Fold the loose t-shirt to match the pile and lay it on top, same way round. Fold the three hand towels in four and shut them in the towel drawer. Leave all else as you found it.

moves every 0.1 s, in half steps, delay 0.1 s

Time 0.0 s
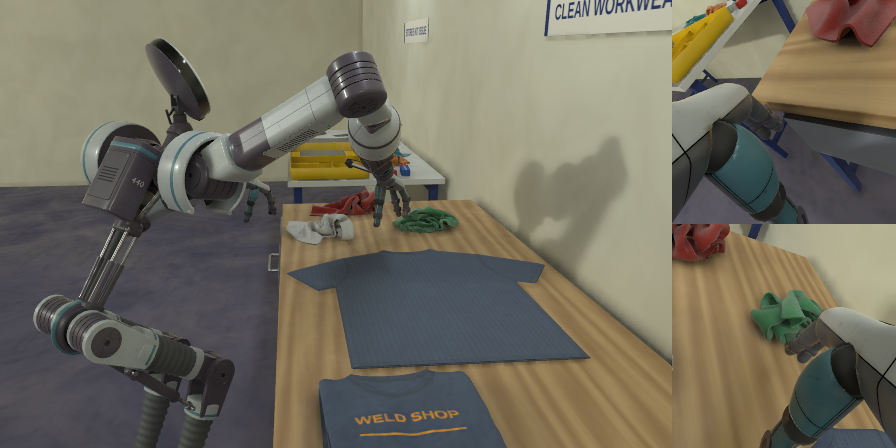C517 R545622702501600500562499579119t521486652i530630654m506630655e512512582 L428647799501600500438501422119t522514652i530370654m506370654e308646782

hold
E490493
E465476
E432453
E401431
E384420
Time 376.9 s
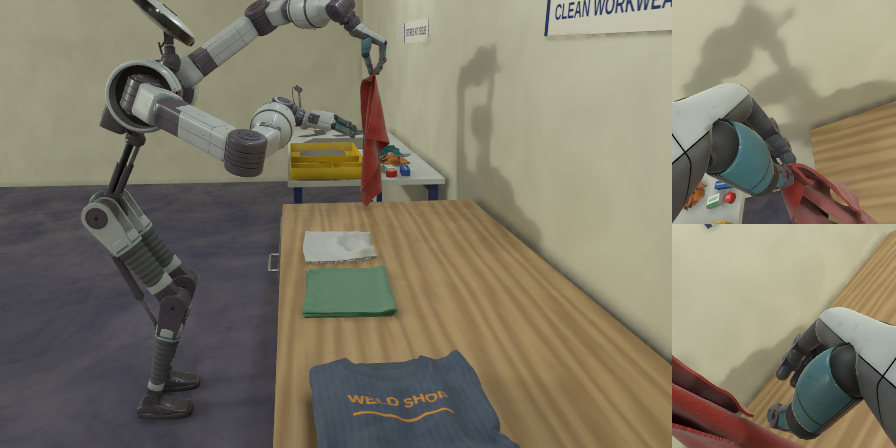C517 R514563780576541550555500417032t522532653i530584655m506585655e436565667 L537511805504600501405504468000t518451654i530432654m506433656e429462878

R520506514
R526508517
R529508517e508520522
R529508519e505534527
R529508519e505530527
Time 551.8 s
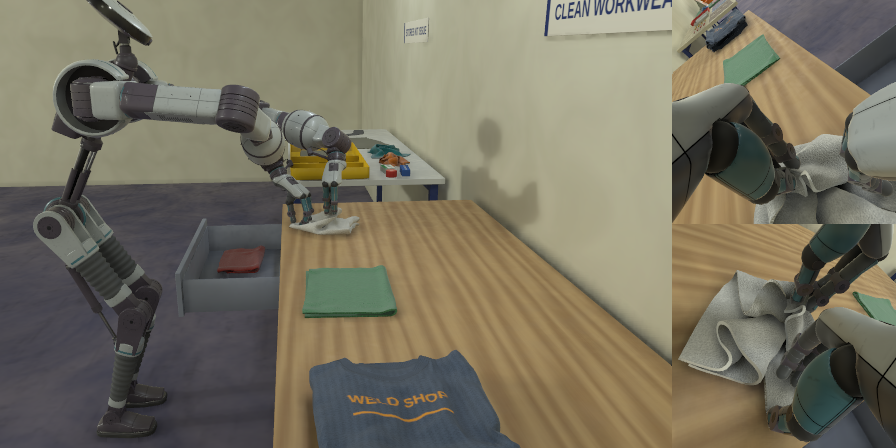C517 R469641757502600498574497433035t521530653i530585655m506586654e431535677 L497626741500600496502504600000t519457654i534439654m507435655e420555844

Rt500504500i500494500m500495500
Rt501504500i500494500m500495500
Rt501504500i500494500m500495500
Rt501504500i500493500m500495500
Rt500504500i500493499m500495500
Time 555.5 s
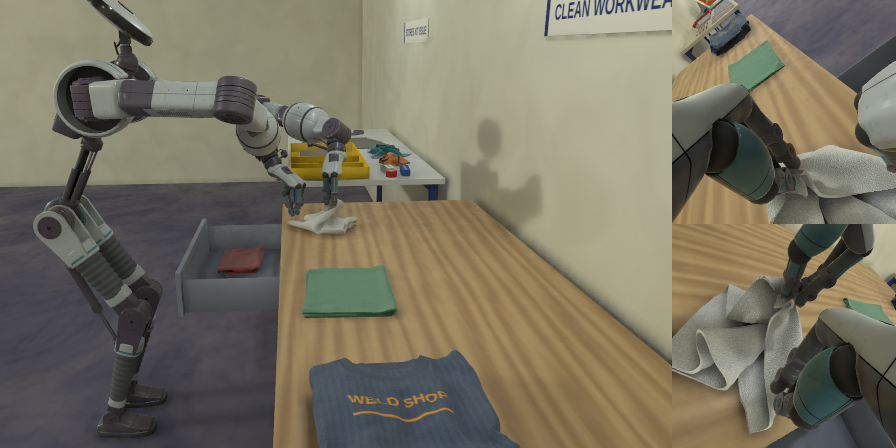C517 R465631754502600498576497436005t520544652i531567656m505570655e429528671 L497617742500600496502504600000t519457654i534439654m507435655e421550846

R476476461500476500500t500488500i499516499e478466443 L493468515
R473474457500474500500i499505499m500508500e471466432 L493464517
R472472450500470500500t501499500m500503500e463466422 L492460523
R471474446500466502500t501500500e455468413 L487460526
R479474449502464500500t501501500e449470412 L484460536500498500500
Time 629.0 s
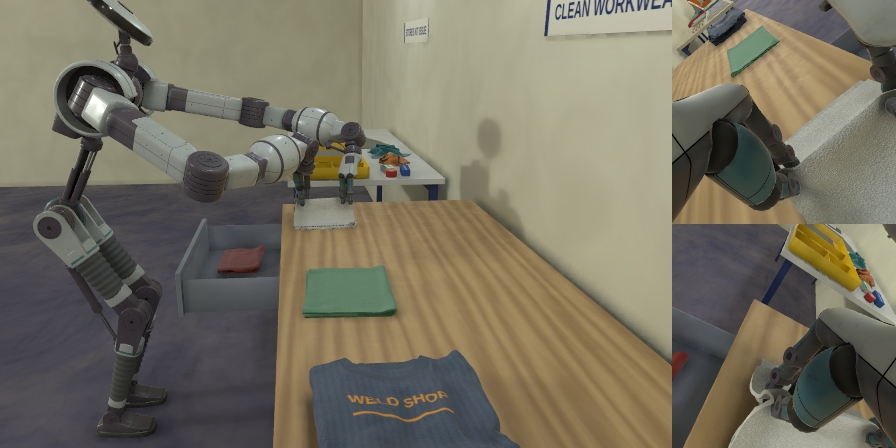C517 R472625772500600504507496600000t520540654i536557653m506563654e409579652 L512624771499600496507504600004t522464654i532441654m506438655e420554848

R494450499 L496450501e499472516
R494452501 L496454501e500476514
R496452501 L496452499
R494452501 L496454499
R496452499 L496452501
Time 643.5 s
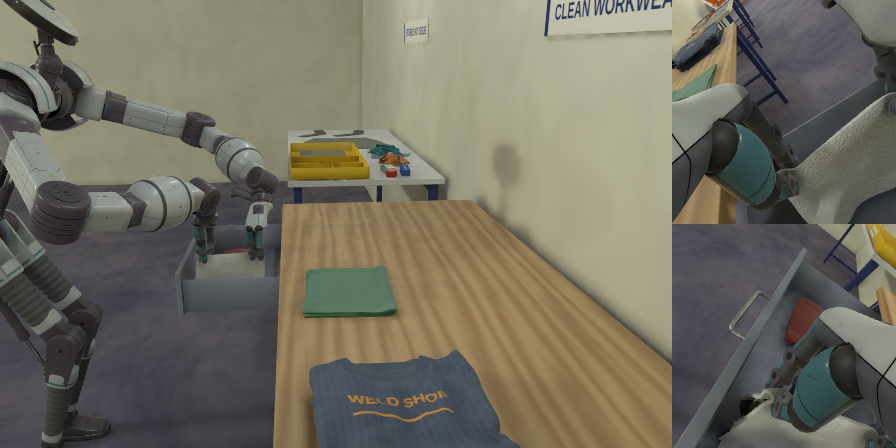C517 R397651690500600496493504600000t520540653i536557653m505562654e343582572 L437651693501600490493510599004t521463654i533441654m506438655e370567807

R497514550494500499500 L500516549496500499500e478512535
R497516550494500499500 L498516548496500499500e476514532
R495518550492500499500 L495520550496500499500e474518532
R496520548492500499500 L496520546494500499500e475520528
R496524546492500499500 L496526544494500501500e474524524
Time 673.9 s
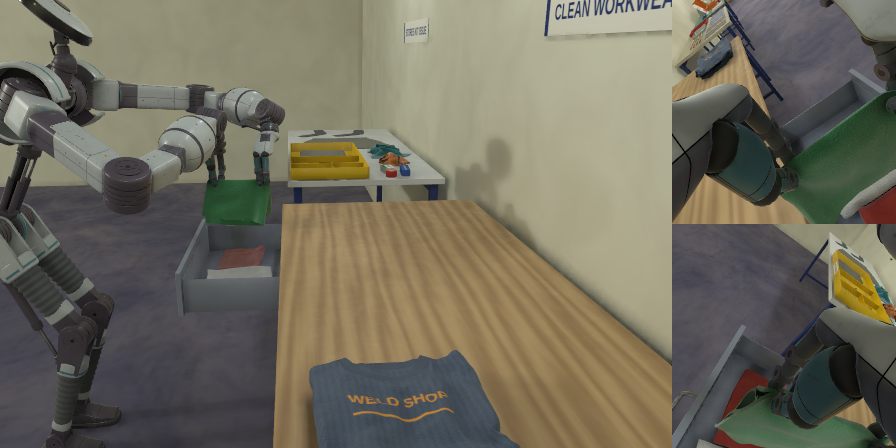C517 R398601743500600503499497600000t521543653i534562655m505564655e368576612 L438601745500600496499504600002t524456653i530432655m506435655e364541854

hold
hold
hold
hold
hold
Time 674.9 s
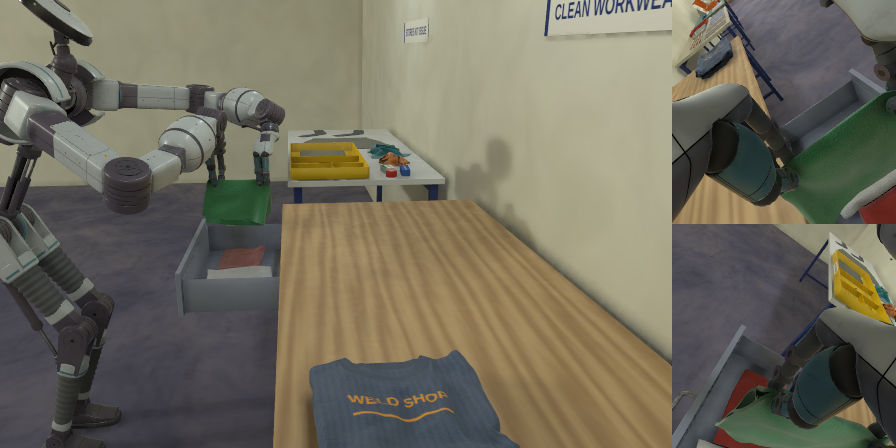C517 R398601743500600503499497600000t521543653i534562655m505564655e368576612 L438601745500600496499504600002t524456653i530432655m506435655e364541854

hold
hold
hold
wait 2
R497506504 L501506504
R497512508 L499512508
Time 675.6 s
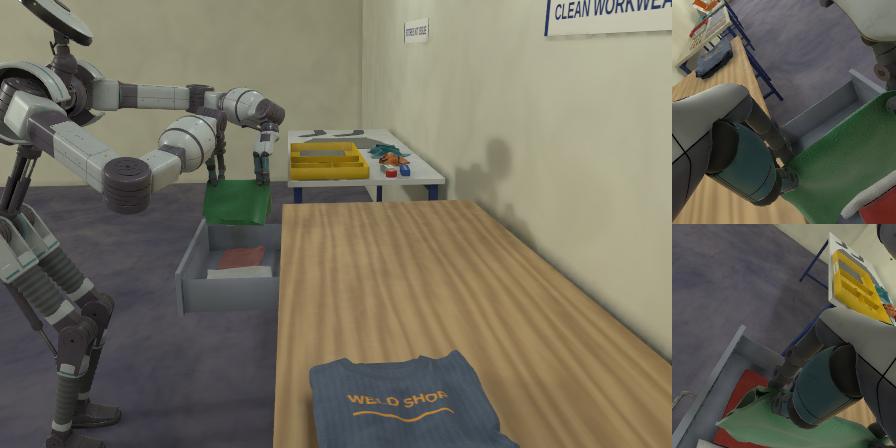C517 R398601743500600503499497600000t521543653i534562655m505564655e368576612 L438601745500600496499504600002t524456653i530432655m506435655e364541854

R497518510 L498518512
R496522512 L498522514
R494526513500498500500 L498526516500498500500
R494530515 L495530517
R493532517 L495532519
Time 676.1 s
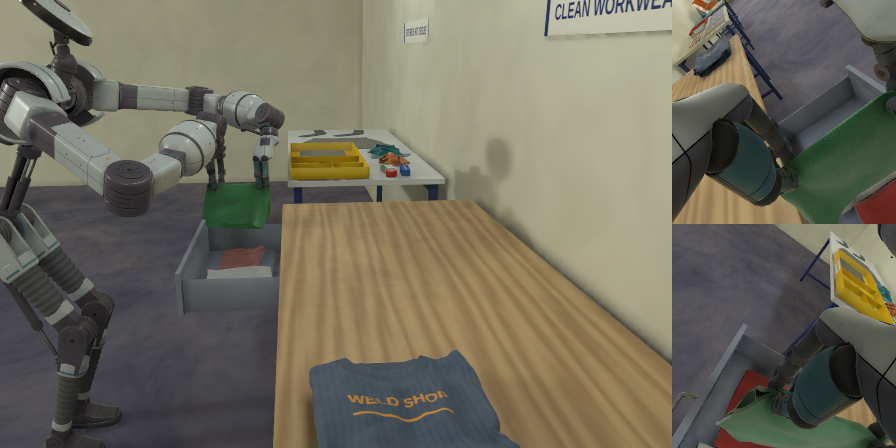C517 R397605746500600503499497600000t521543653i534562655m505564655e368578614 L437606748500600496499504600002t524456653i530432655m506435655e363544855

R491536519 L495536521
R491540521500498500500 L494540523500498500500e488510512
R490544523 L494542525
R490546523 L494542527
R490546523 L492544525502498500500
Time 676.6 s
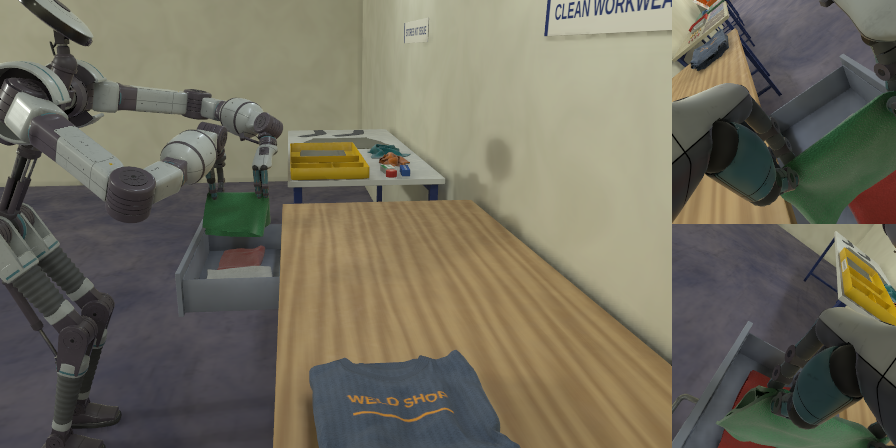C517 R396615751500600503497497600000t521543653i534562655m505564655e368583617 L436615753500600496497504600002t524456653i530432655m506435655e359547859

R493546519502498498500 L495546521
R493548517 L495548517
R494552513 L497550518502500500500e494518501
R494552513502500500500 L496550516e496512501
R494550513504500501500 L498548516502500498500
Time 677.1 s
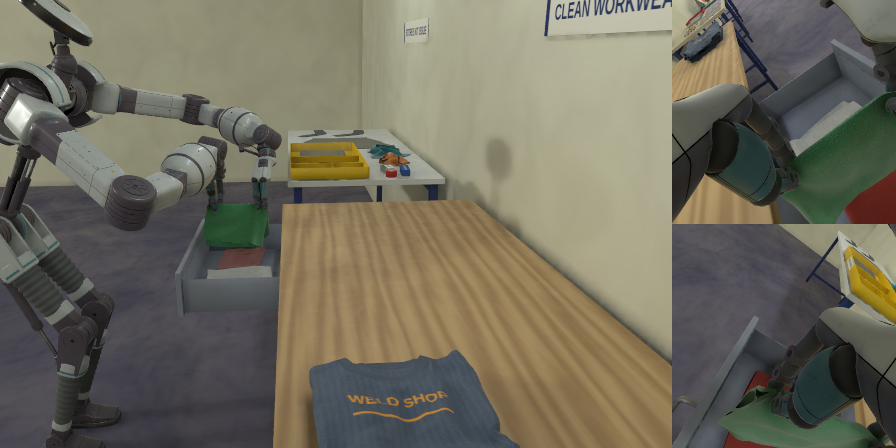C517 R394627755500600504496496600000t521543653i534562655m505563655e366590621 L434627759500600497497503600002t524456653i530432655m506435655e356553861

R494552513e487522504 L496552516504498499500
R494550511504500499500 L498550514
R495548505 L499548508
R496542487504498501500 L500544490504500501500
R501532468504500501500 L503532470508500499500
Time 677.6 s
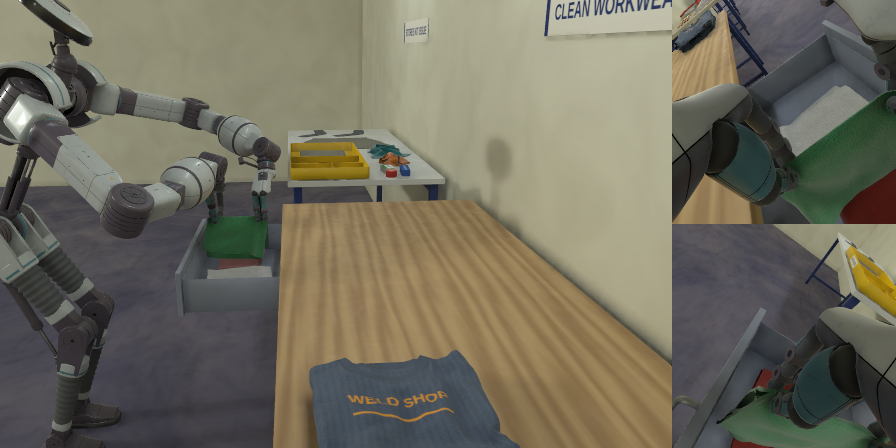C517 R393640758500600507496493600000t521543653i534562655m505564655e362596622 L433640762500600499496501600002t524456653i530432655m506435655e355557860

R503526454506500499500 L505522454508500499500
R502522450506500499500 L504518450508500499500m501509496e532498464
R502518450506500501500 L504516450508500499500e534494463
R502520450504500501500 L506516450508500499500e532496460
R501520452504500501500 L504518450506500501500t500475491i499518493e531502458
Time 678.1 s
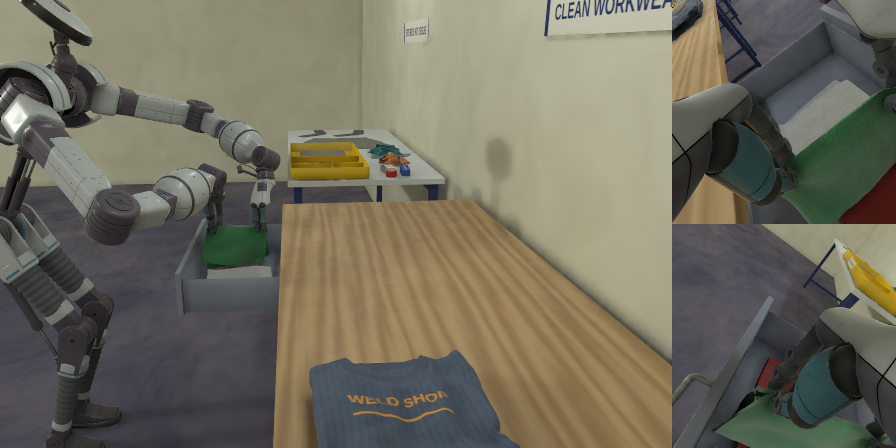C517 R394646748500599511496489599000t521543653i534562655m505564655e355597613 L433646752500600506496494600002t524456653i530432655m506436655e362558852

R502520450504500501500 L506516450506500501500
R501524452506500501500 L505520452508500499500
R503526454508500501500 L503524452510500500500t500474490i498519492m501510495
R501530454508500501500m502490495 L503526454510500500500
R501530454506500501500 L505528456510500500500
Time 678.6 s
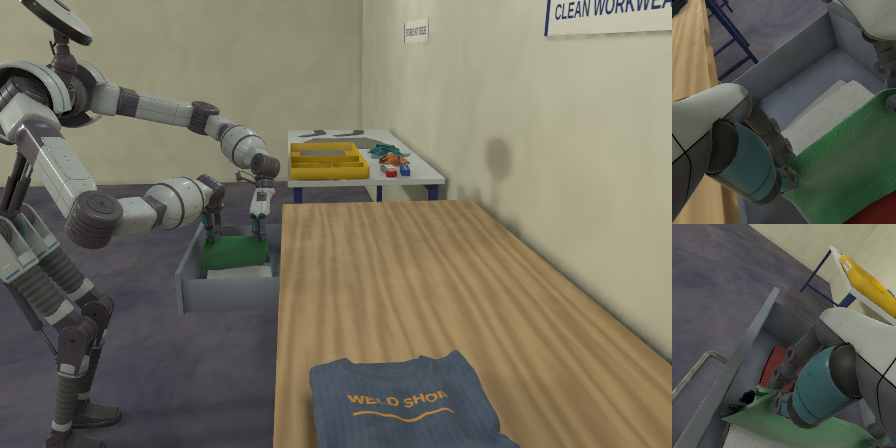C517 R394651736499599516496484599000t521543653i534562655m505564655e347596603 L434651740499599513496487599001t524456653i530433655m506436655e370559841

R501532454506500501500 L505528456508500499500e528502452
R503530456508500499500 L505528456508500499500
R501532456508500501500 L505528456510500500500
R501532456508500501500 L503530456510500500500
R500536458508502501500e471500477 L504532460510500500500
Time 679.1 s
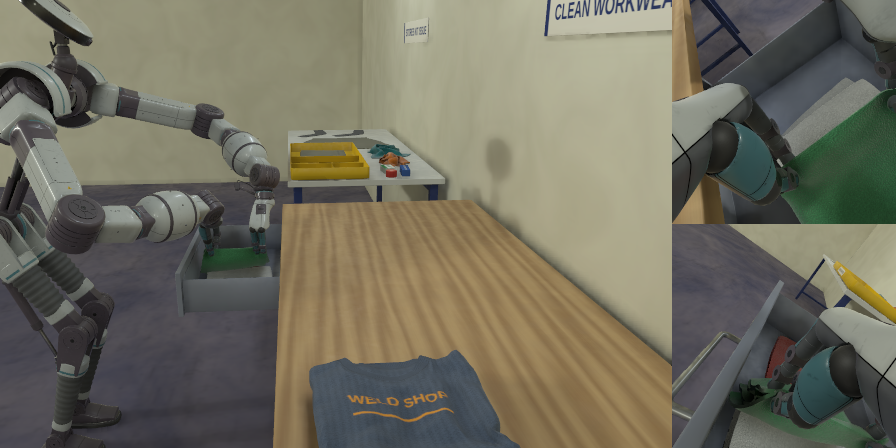C517 R395658725499598522495478597000t521544653i534562655m506564655e338596596 L435659729499598521496479598001t524456653i529433655m507436655e376561828

R502536462508502499500 L504534462510500500500
R501536466508500499500 L505532466508500499500
R501534468508500501500 L503532470508500499500
R500532472506500501500 L502528474508500499500e513506455
R500528474506500501500 L502526476506500499500e513504457
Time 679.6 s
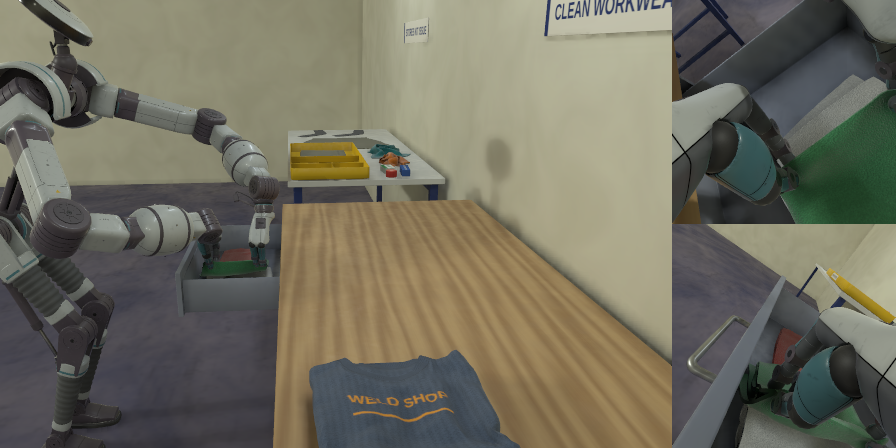C517 R395667716499596529496471596000t521544653i534562655m506564655e331598592 L435667719498596529496471596001t524456653i529433655m507436655e380565815

R499526478506500501500 L503522478504500499500
R499524480504500501500 L503522482504500501500
R498520484504500501500 L502516484504500501500
R500516486 L502512488504500501500
R499510492 L501506492
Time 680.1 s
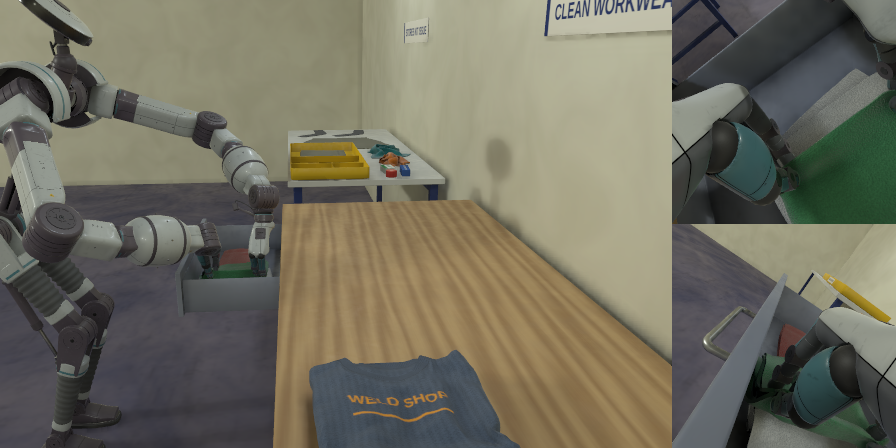C517 R396672711498594534496466594000t521544653i534562655m506564655e327600591 L436673714498594533496467594001t525456653i529433655m507437655e382567806

hold
hold
R498498500m501490495 L502496502i500518492
R498494500t502519493i495490495m501496496 L502492502t499482494i500511495m499502497
Rt501503498i496506499m500508499 Lt497498498i500497498m499491499
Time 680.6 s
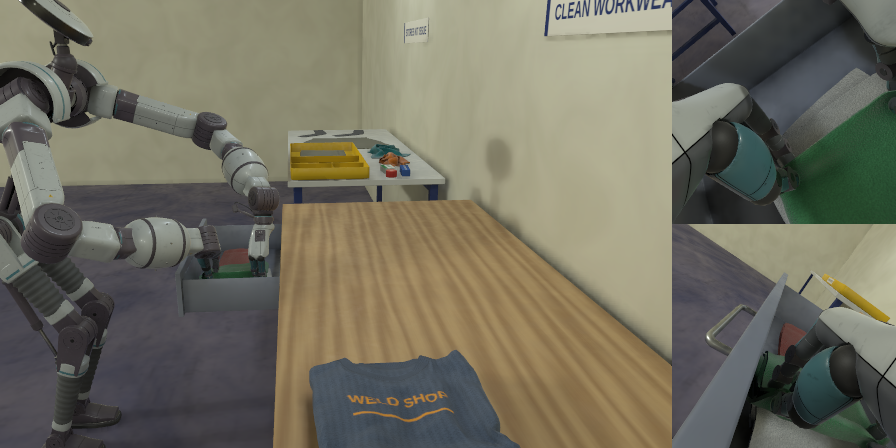C517 R396673710498594534496466594000t521544653i534562655m506564655e326601591 L436674713498594534496466594001t525456653i530433655m507437655e383567804

Rt500492500i498517501m500515500 Lt496508500i499486500m499484500
R498502498t501489501i499517500m500514500 Lt496511500m500486500
R500500498t501489501i499515499m500512500 Lt497510501i500490500m500489501
Rt501495500i499505499m500505500 Lt499504501i500497500m500496501
Rt500499500m500501500 Lm500499500
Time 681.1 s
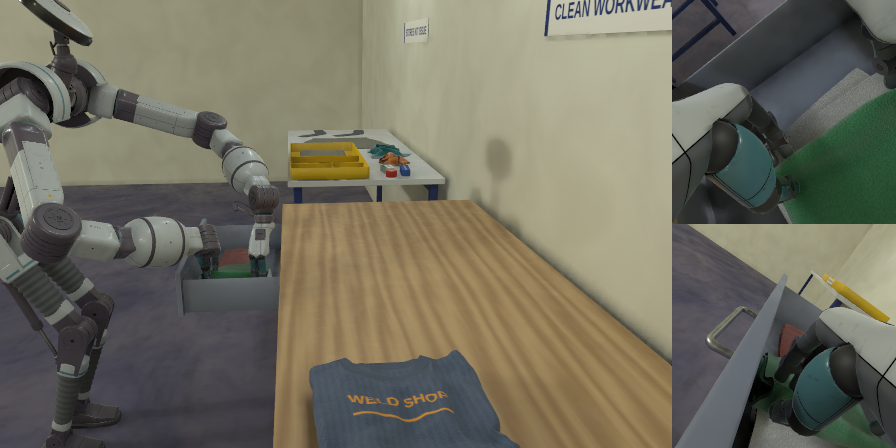C517 R395673710498594534496466594025t521535653i530581655m506580654e326600590 L436673713498594534496466594026t521465653i530419655m506419654e383566804

Rt500501500i500498501 Lt501499500i500501500
hold
Ri500499500
hold
R500498500 L500498500
R500486500496500499500 L500488500494500499500
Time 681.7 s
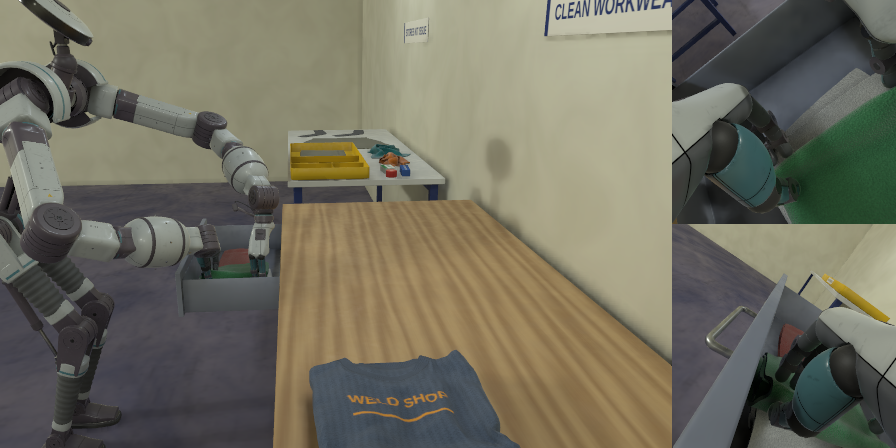C517 R396673710498594534496466594027t521534653i530581655m506582654e326600590 L436673713498594534496466594027t522465653i530418655m506418654e383566804

R500470500490500498500 L500474500488500498500
R500452502484500500500 L500458502482500499500
R499440504480500499500e535454485 L497446504478500501500
R501432506482500499500e536454489 L501438506476500500500e485486558
R501432506484500500500 L501434508478500499500
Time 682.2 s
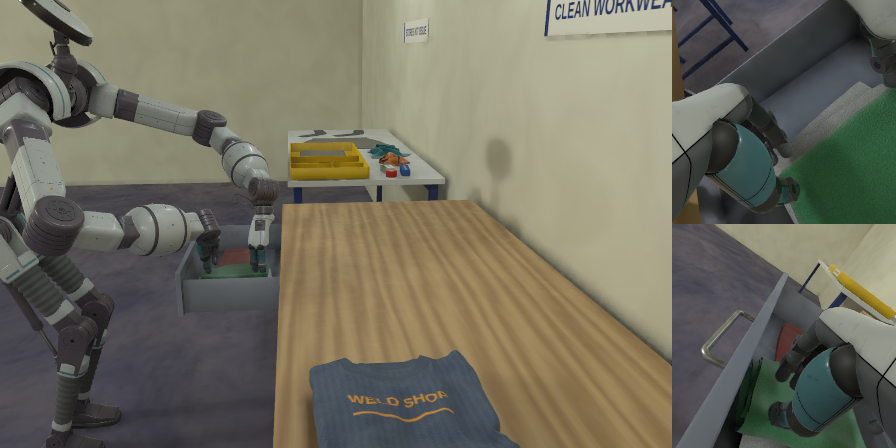C517 R396664710499597524496476597027t521534653i530581654m506582654e331594588 L436665713499597523496477597027t522465653i530418655m506418654e381565813

R501434508486500500500 L502430510482500499500
R500434510488500500500 L500432512486500500500
R502430512490498500500 L502430512486500500500
R502432512490498500500 L502430512486500500500e488480541
R502434512490500500500 L502432512486500500500e488478537
